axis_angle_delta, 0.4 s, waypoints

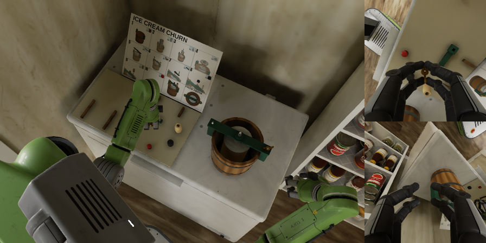R 573 -244 277, 27 36 -89, -80 60 0, 22, tips 18 -19 147, 18 19 147, -18 19 147, -18 -19 147. L 463 318 109, 0 0 -100, 74 67 0, 0, tips 19 4 146, 18 -8 145, -18 -6 145, -18 7 145. Base. Camera 97 -167 1370, 32 29 -90, 66 -75 0

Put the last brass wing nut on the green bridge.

right position: 0.0 0.0 0.0; rotation: 0.01 -0.59 -0.81 0.1; gripper: 2.2; thumb: 0.0 0.0 0.0; index: 0.0 0.0 0.0; middle: 0.0 0.0 0.0; ring: 0.0 0.0 0.0
left position: 1.9 -3.3 3.9; rotation: 0.00 0.01 1.00 36.1; thumb: 0.0 -3.1 -2.1; index: 0.0 4.2 -3.2; middle: 0.0 4.0 -3.2; ring: 0.0 -4.0 -3.1
base: 0.0 0.0 0.0
